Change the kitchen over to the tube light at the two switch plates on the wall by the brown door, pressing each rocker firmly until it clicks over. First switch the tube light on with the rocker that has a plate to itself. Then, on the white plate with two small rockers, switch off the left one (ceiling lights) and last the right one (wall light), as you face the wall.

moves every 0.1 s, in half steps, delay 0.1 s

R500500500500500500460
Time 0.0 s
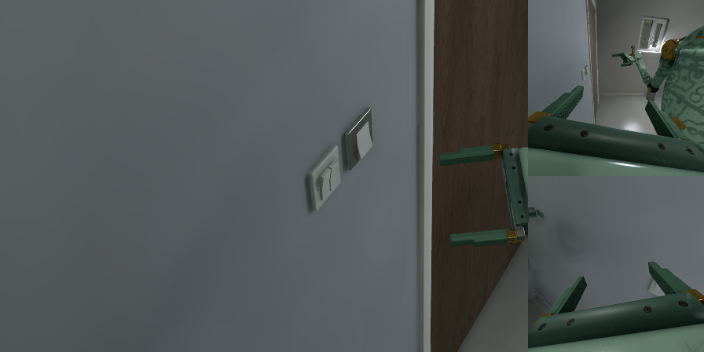C540 R538694461400507505502460592109e595741407 L449687361565507576574516435110e462713273

R504506512496502499460
R506514531491508493460
R509526557489512489460 L502498500
R512534579486514488460
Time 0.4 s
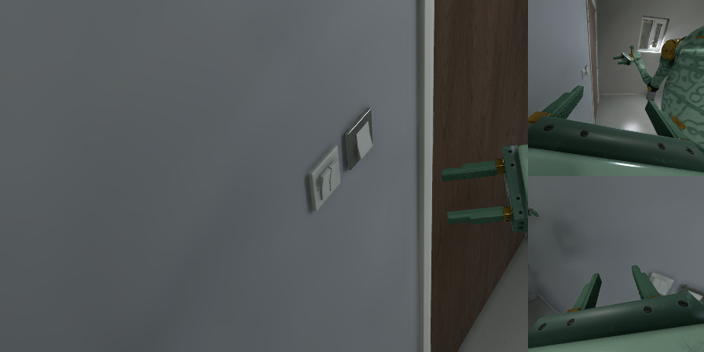C540 R540698469401513510505466594016e597739410 L449687361565507576574517435110e462713273

R514540591482514488470e511480541
R514544597482516486500e506478546
R511544599484516486500e504476548
R508544598484516486500e504474548
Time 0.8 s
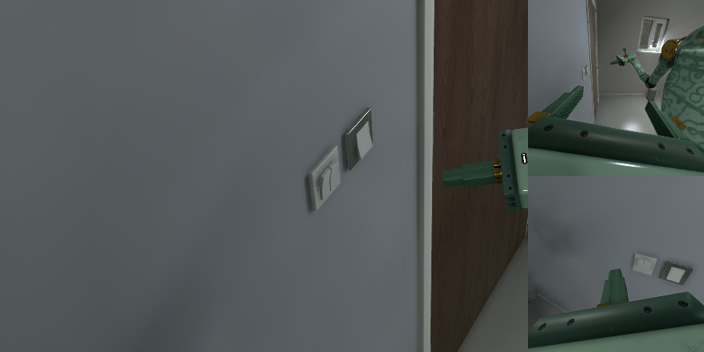C540 R542706487404522517512476596000e599735419 L449687361565507576574516435110e462713273

R508544598482516486500e500472550
R504544598482516486500e495468553
R501544599484518486500e489466554
R496544597484518486500e485464554
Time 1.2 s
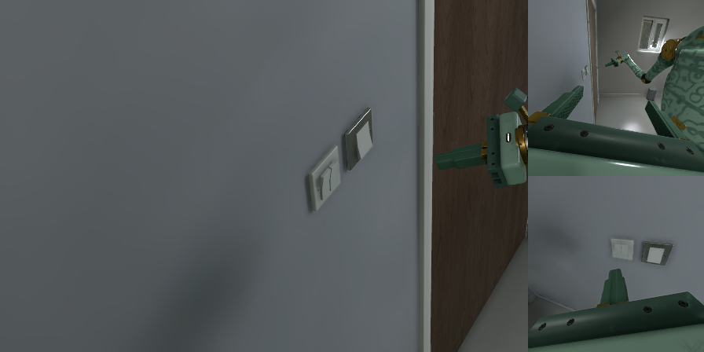C540 R543716509409534524520488597000e599728431 L449687361565507576574517435110e462713273

R488544594484516486500e477460557
R479542591484516486500e467456557
R472536578484516486500
R469528556486516488500
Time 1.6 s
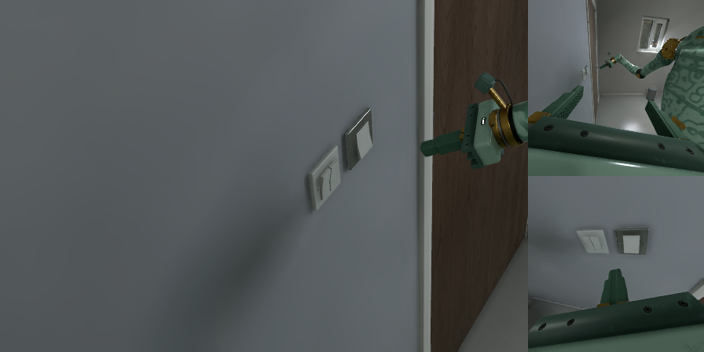C540 R539725527415546528530497595000e593718443 L449687361565507576574516435110e462712273

R476516531491512491500
R489504511
hold
hold
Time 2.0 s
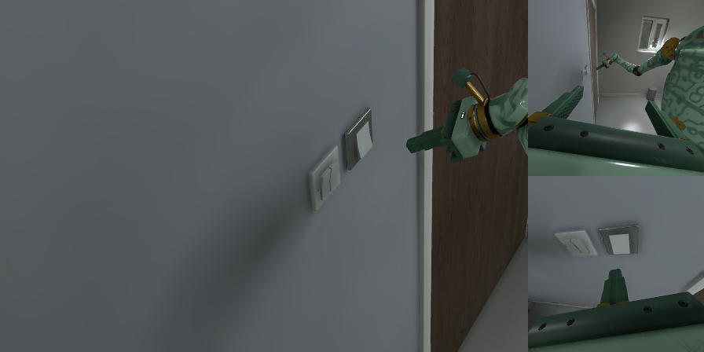C540 R535727532419550530534500594000e590716446 L449687361565507576574516435110e462713273

R496502501
R485516506
R472530514500498498500
R457540524499498496500
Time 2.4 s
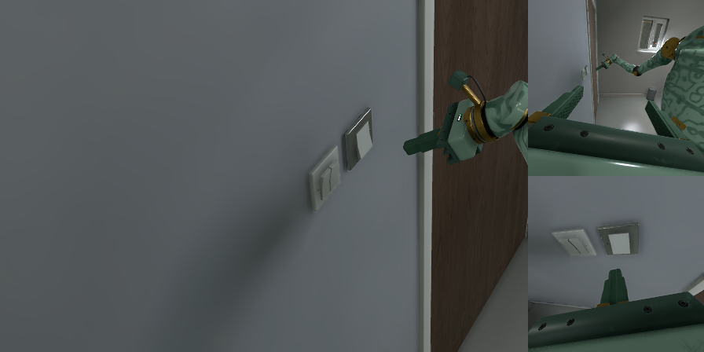C540 R531732534419551529533500594000e587715447 L449687361565507576574516435110e462713273

R446542531
R449532531499500496500
R457516528
R469504522
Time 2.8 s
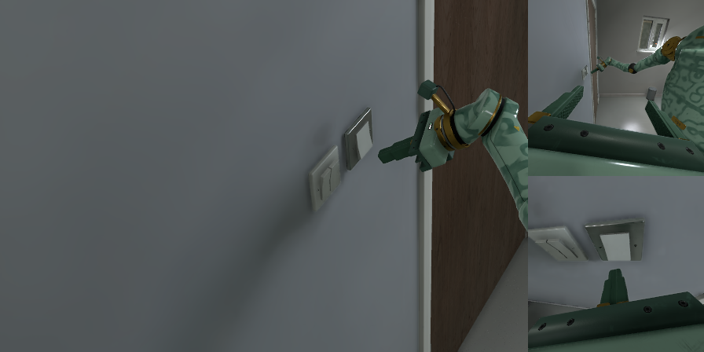C540 R520738540420553528533500594000e577708453 L449687361565507576574516435110e462713273

R478500517
R482500514500500498500
R482498514
R485498512
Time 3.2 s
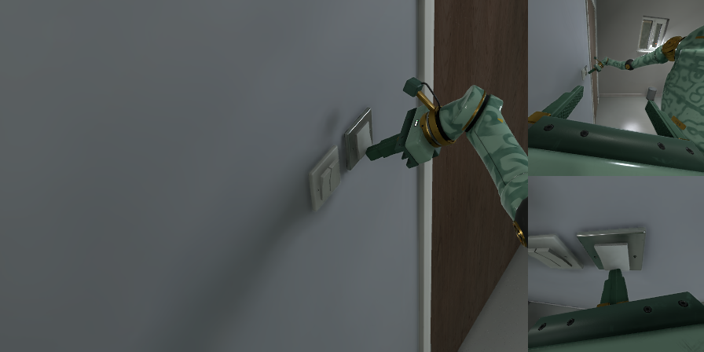C540 R517737543420554527532500595000e571701457 L450687360565507576574517435110e462713273

hold
hold
hold
R509500493
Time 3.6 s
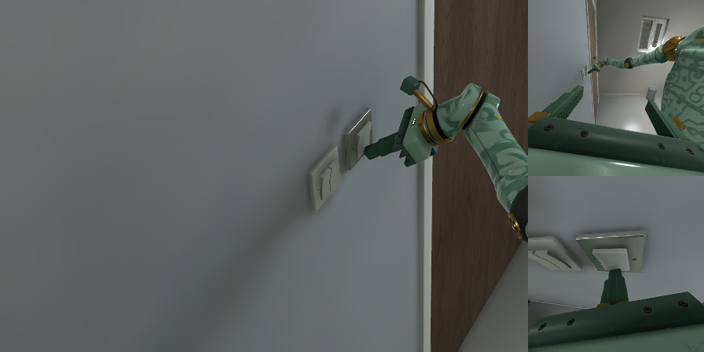C540 R517737543420554527532500595000e571700457 L450687360565507576574517435110e462713273

R521496475e536564469
R509490446500500498500e540582453
R488480421e535582445
R466476410500500498500
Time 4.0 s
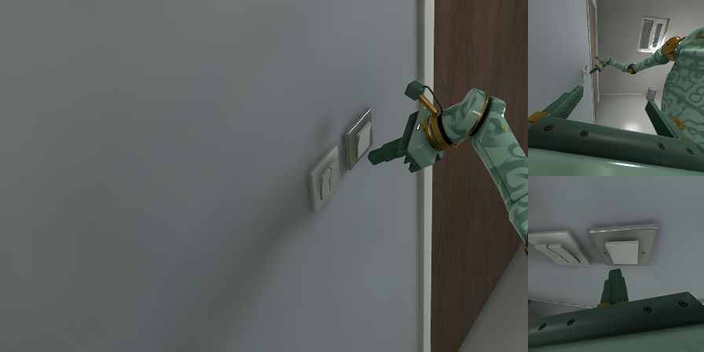C540 R517735530421555528533500594000e578715448 L450687361565507576574516435110e462713273

R453474413e527546460
R444476423498498498500e517530472
R441478429e510518483
R445482445498498498500e503504496
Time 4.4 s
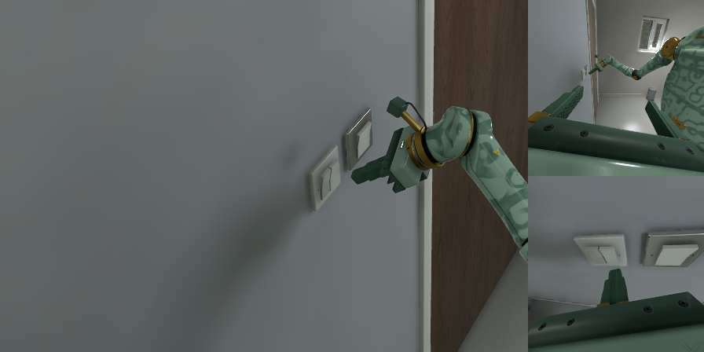C540 R506730515422557527533500594000e582723441 L449687361565507576574516435110e462713273

R451486466e492496503
R463490491
R471498508
R476500515
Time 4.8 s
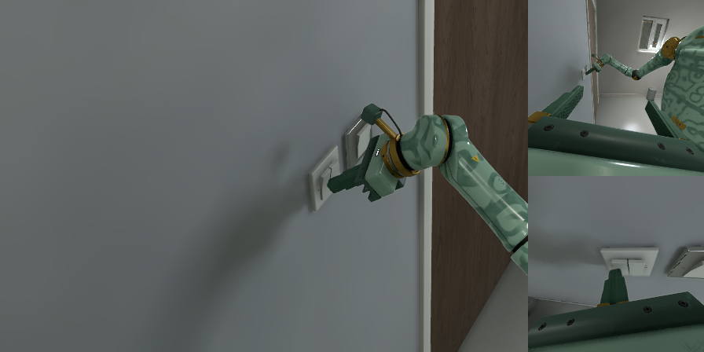C540 R499729513423557526532500595000e579722443 L450687360565507576574517435110e462712273

R480500515
R480500515
R483502512
hold
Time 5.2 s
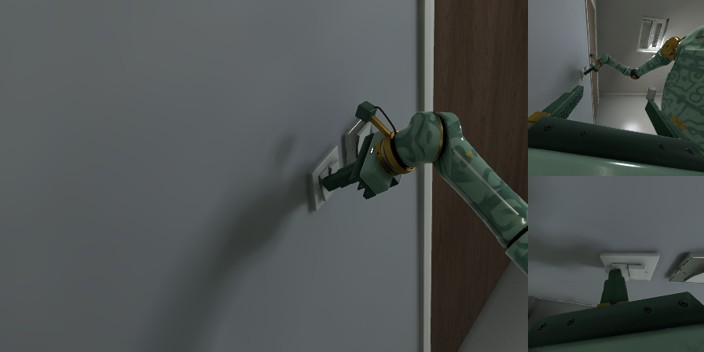C540 R498729513423558526532501595000e578720444 L450687360565507576574517435110e462712273

R481502512
hold
R485502510
R504502498
R527502489
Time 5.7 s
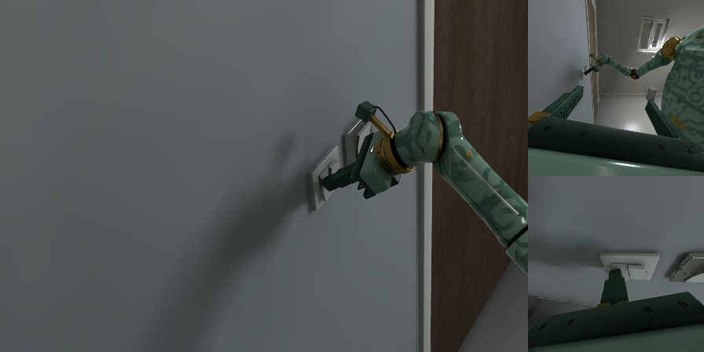C540 R498729513423558526532500595000e579721443 L450687360565507576574517435110e462712273

R541500507
R543494533502500504500e509492509
R523494537e492488513
R493500527
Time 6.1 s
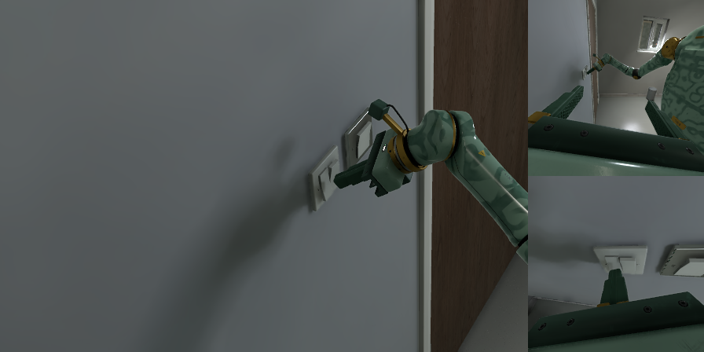C540 R505728517422556527532500595000e582720444 L450687360565507576574517435110e462713273

R475500521
R474500515
R481500510 L498500498
R485500508
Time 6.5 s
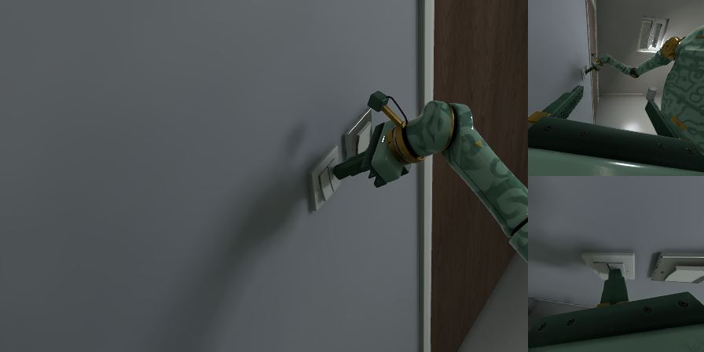C540 R502728520422556526532500595000e579718446 L450687360565507576574517435110e462713273

R485500508
R483500508
hold
R487500506
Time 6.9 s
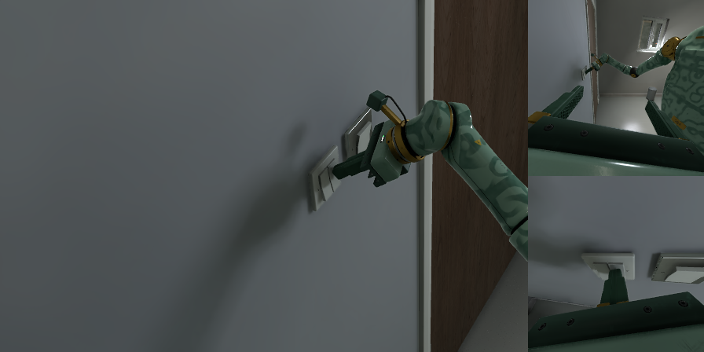C540 R502728520422557526532500595000e579718446 L450687360565507576574517435110e462712273

R499500496
R518498484500502500540
R546498464500500500540e545524474
R568494451500500500540e558526466
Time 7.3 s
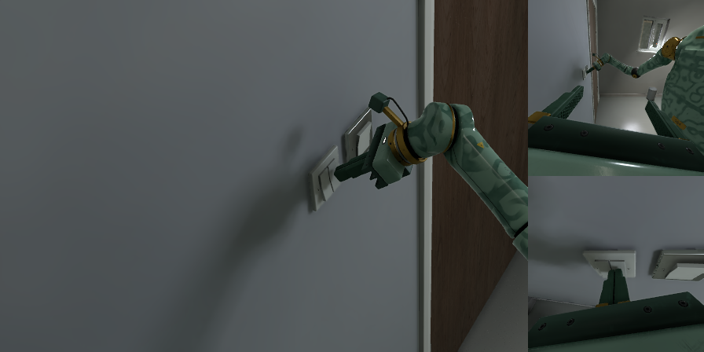C540 R508728516422557527532500595040e584720444 L448688361565507576574516435110e462712273

R578490450500500498540e566522463
R575490454498500498540e562516466
R558492462498500498540
R539494471
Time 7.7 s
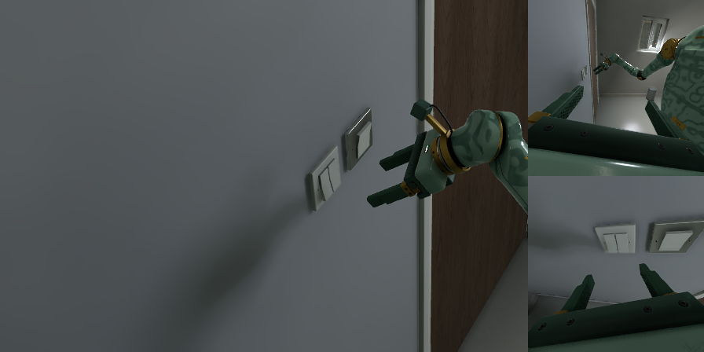C540 R523726507423558527533500594110e597724436 L450687361565507576574516435110e462713273

R518496482500498498500 L498500498
hold
R502498498
hold
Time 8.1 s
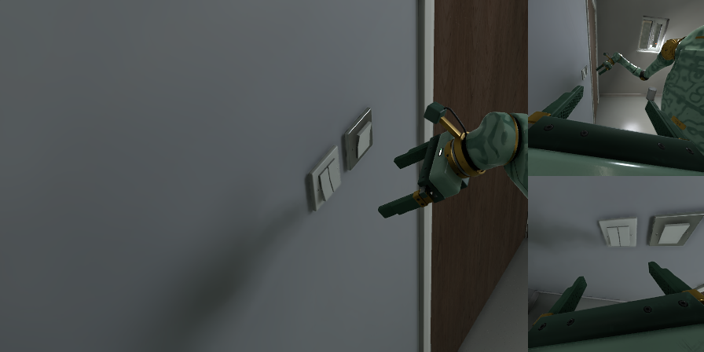C540 R524726505423558527532500595110e599725435 L449687361565507576574516435110e462713273

hold
hold
hold
hold
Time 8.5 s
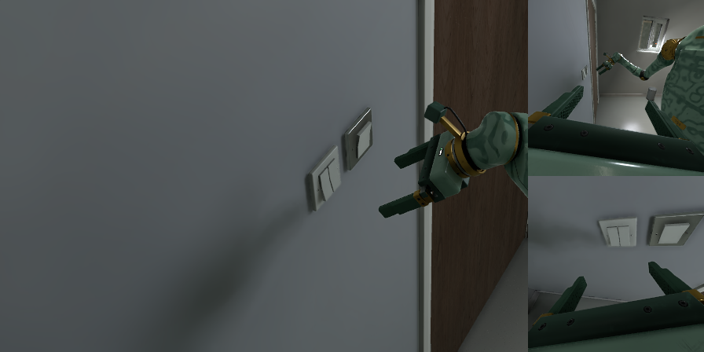C540 R524726505423558526532500595110e599724435 L449687361565507576574516435110e462713273

hold
hold
hold
hold
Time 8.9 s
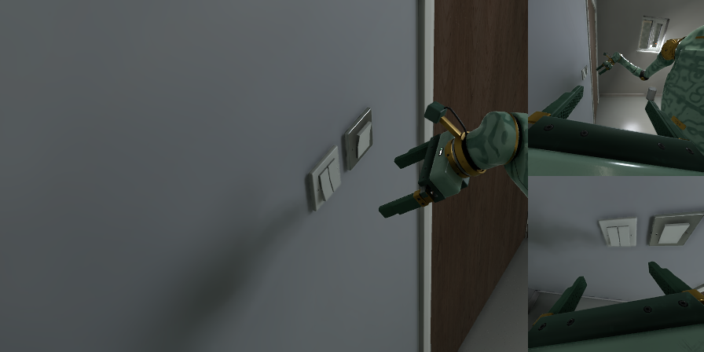C540 R524726505423558526532500595110e599724435 L449687361565507576574516435110e462713273

done
